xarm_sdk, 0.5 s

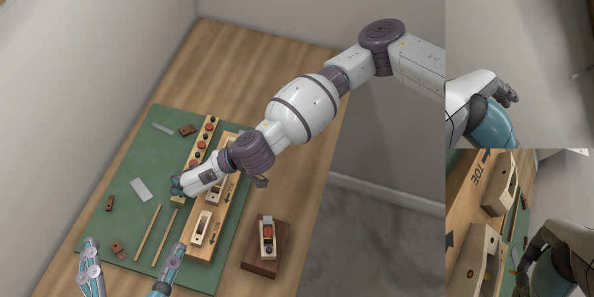R 721 -130 69, 67 -32 -67, 42 91 -2, 0, tips 24 49 133, 27 67 136, 9 56 78. L 610 221 428, 33 -93 17, -94 -34 1, 119, tips 22 14 152, 30 -130 154, 6 -130 154. Base. Camera 369 445 1130, 22 -54 -81, -92 -38 1
right.set_servo_cartesian([720.6, -130.1, 69.5, -178.5, 48.3, 156.2])
right.set_gripper_position(0)
right.move_thumb(24.0, 48.8, 133.3)
right.move_index(27.4, 67.3, 135.8)
right.move_middle(8.9, 56.2, 78.1)
left.set_servo_cartesian([609.9, 220.7, 428.3, 1.8, -80.1, 108.0])
left.set_gripper_position(850)
left.move_thumb(21.5, 13.7, 151.9)
left.move_index(29.9, -129.6, 153.6)
left.move_middle(5.8, -130.1, 154.5)
base.move(0.0, 0.0, 0.0)

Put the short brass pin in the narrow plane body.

right.set_servo_cartesian([705.8, -96.3, 78.6, -172.4, 29.5, 165.4])
right.move_thumb(26.0, 60.7, 126.3)
right.move_index(30.4, 54.2, 126.7)
right.move_middle(8.9, 56.2, 78.6)
left.set_servo_cartesian([610.1, 221.1, 427.8, 2.1, -80.1, 107.7])
base.move(-0.1, 0.0, 0.0)
